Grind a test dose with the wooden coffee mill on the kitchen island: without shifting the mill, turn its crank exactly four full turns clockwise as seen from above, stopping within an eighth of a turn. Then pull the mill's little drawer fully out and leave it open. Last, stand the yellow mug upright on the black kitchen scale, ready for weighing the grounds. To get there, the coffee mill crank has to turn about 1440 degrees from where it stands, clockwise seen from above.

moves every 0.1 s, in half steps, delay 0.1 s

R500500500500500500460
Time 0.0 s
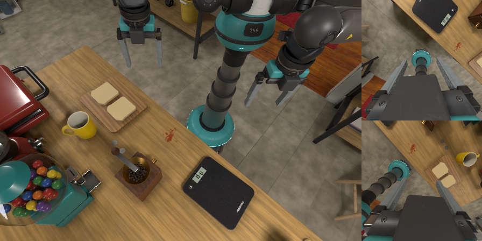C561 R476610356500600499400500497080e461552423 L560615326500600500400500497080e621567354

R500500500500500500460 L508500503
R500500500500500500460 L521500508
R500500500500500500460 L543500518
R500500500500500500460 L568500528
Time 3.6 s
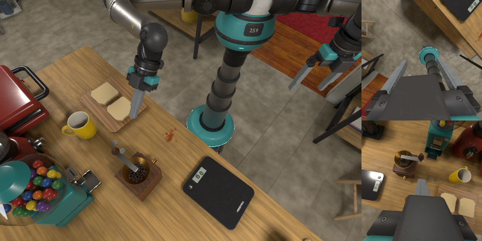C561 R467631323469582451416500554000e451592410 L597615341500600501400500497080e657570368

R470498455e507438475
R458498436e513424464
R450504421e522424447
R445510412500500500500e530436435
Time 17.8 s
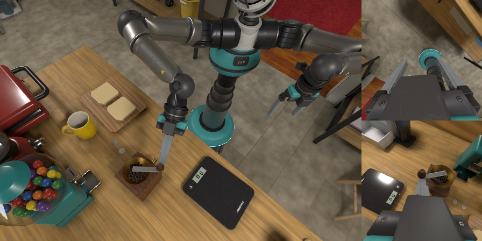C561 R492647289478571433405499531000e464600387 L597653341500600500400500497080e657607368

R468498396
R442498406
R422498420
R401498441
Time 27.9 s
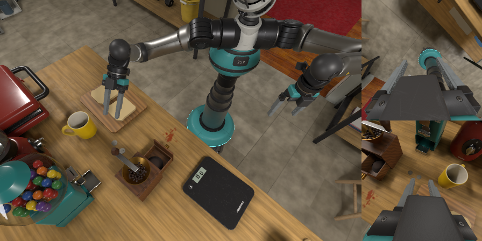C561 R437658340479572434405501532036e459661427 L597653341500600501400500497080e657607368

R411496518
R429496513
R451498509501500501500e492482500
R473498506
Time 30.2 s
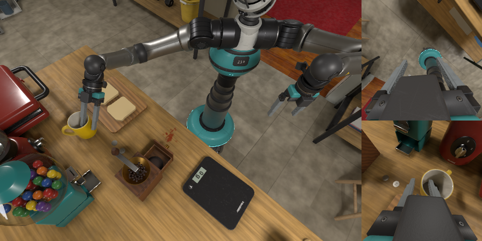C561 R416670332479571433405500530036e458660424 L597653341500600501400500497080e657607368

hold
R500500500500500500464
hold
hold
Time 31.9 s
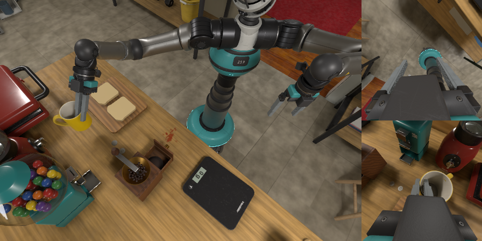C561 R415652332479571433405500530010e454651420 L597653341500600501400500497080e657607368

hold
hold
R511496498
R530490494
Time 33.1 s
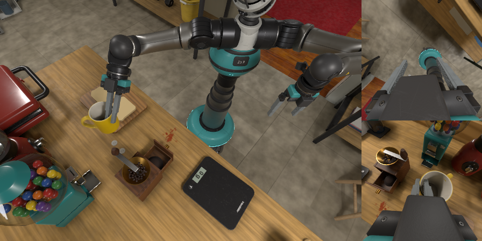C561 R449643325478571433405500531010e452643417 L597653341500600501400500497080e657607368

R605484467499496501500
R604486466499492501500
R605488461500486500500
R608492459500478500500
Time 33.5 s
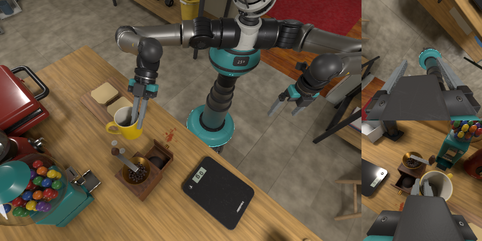C561 R471640318479570432404499529010e451627410 L597653341500600501400500497080e657607368

R608494459500470500500e519428458
R607498457500466500500
R606500453500466500500
R606500450497468500500
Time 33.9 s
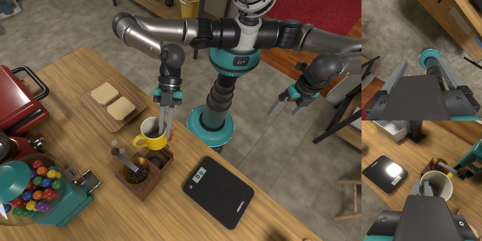C561 R495639309493571430400500509010e455610401 L597653341500600501400500497080e657607368

R605504449497468500500
R600508447499466501500
R599514446499466501500e546474434
R598518444499466501500
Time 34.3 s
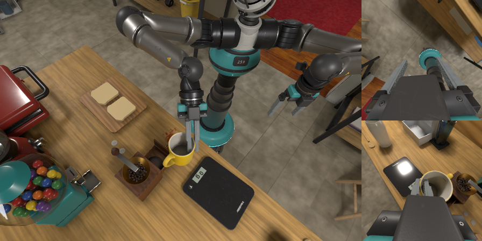C561 R517642299510571430401500486010e464598389 L597653341500600500400500497080e657607368

R595524444500466500500
R592528441497468500500
R587536441497468500500
R578546443497468500500
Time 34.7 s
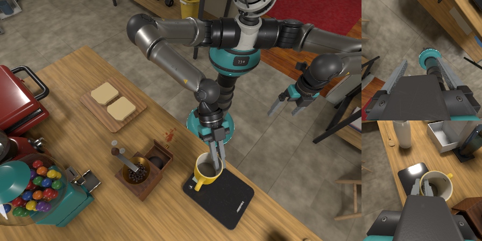C561 R538648287527571435407500462010e475596374 L597653341500600501400500497080e657607368

R558552453497478500500
R536552468497488503500
R516542482497494503500
R503532492
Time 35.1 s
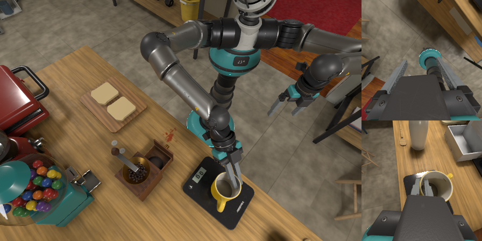C561 R552659278537571441415500447010e485601363 L597653341500600501400500497080e657607368

R497526497e497520494
R499520499e496518496
R497512500e499506499
R499500499
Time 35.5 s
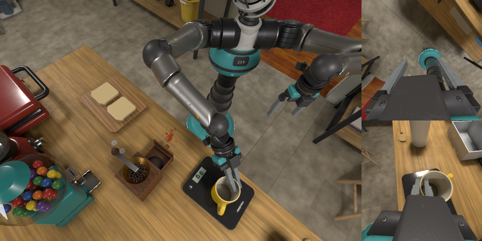C561 R552666277537571441415500447010e485605361 L597653341500600501400500497080e657607368

hold
hold
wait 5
R497500500
R497502500
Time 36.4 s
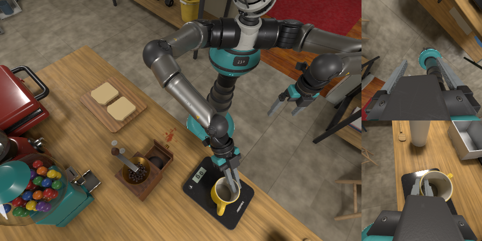C561 R552666277537571440415500447010e485605361 L597653341500600501400500497080e657607368

hold
R500502500
hold
R500502500499500499500
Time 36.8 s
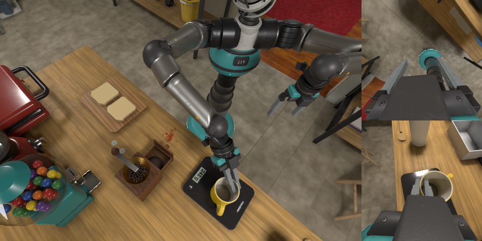C561 R552666277537571440415499447010e485605361 L597653341500600501400500497080e657607368

hold
hold
R500502500501500499522
hold
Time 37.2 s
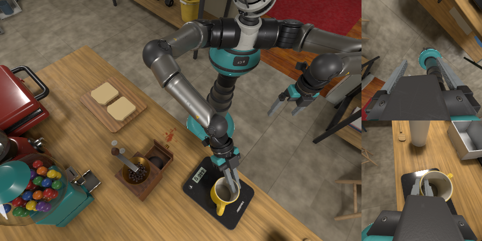C561 R552666277537571440415499447010e485605361 L597653341500600501400500497080e657607368

hold
hold
hold
hold
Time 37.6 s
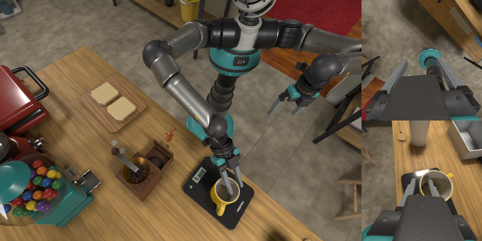C561 R552667277538571440415500447032e485605361 L597653341500600501400500497080e657607368

hold
R497494506
R492484512
R484468528
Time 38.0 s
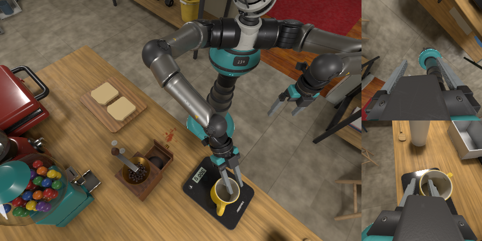C561 R551666278538571440415500447032e485605361 L597653341500600501400500497080e657607368

R477452540
R473438548
R473432551
R476436548
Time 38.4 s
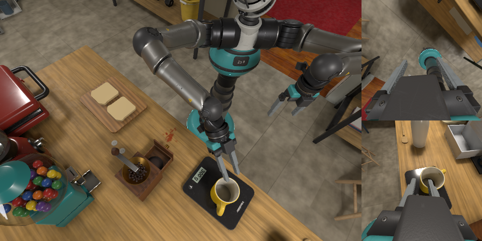C561 R546655286538571440415500447032e478601368 L597653341500600501400500497080e657607368

R479444543
R484460530
R492474518
R497488508
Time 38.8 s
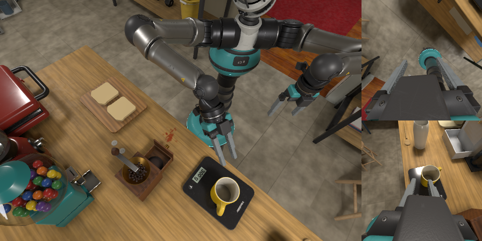C561 R542644294538571440416500447032e472597377 L597653341500600501400500497080e657607368

hold
hold
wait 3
R501502499
hold
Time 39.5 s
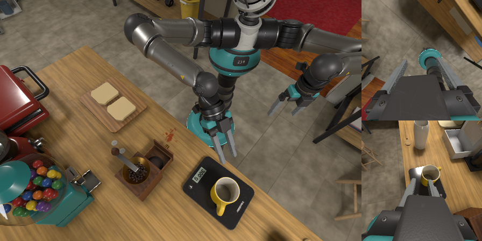C561 R542643295538571440416500446032e471597378 L597653341500600501400500497080e657607368

hold
hold
hold
hold
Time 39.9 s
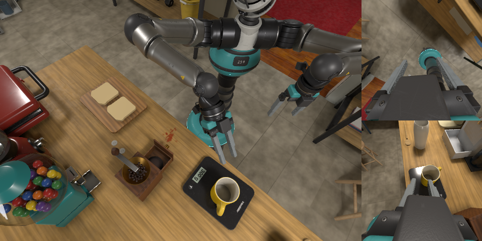C561 R542644295538571440416500446032e471597378 L597653341500600501400500497080e657607368

hold
hold
hold
hold
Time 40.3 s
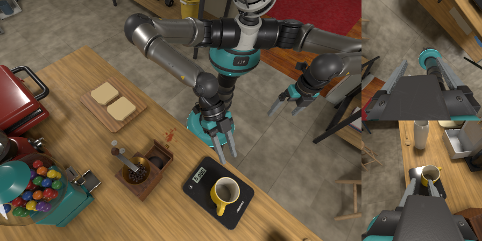C561 R542644295538571440416500446032e471597378 L597653341500600501400500497080e657607368

done
